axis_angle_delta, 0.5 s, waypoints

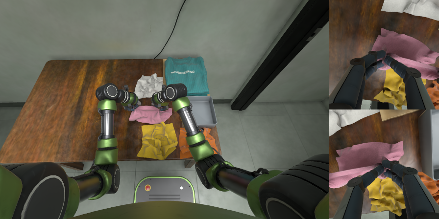R 540 22 115, 19 1 -98, -13 -99 -3, 0, tips 0 -8 146, 12 4 147, -12 5 147. L 539 179 115, 19 1 -98, 19 -98 3, 0, tips 0 8 146, 12 -5 147, -12 -5 147. Base. Head 0 60. Camera 100 1 859, 50 0 -87, 0 -100 0

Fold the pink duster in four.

right position: -0.1 0.0 -0.3; rotation: 0.03 0.69 0.72 0.6; thumb: 0.0 1.3 -0.6; index: 0.0 -0.9 -0.4; middle: 0.0 -1.0 -0.4
left position: -0.1 0.0 -0.3; rotation: -0.06 0.38 -0.92 0.8; thumb: 0.0 -1.2 -0.5; index: 0.0 1.1 -0.5; middle: 0.0 0.9 -0.4
base: 0.0 0.0 0.0
head: 0.2 0.0
